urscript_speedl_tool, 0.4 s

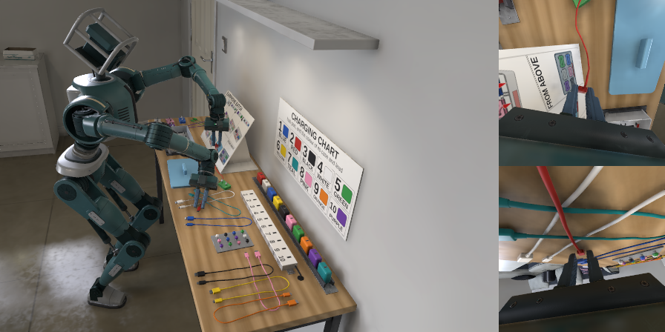R -143 891 1254, -11 70 -71, 99 1 -15, 19. L -103 788 1615, 1 100 -1, -100 1 3, 16. Base. Camera 910, 3 49 87, 100 -6 0

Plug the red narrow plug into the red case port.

speedl(in_tool([0.013, 0.001, 0.013, 0.00, 0.00, 0.00]), a=5) # right
rq_move(211) # right
speedl(in_tool([0.000, 0.000, 0.000, 0.00, 0.00, 0.00]), a=5) # left
rq_move(254) # left
set_base([0.000, 0.000, 0.000])
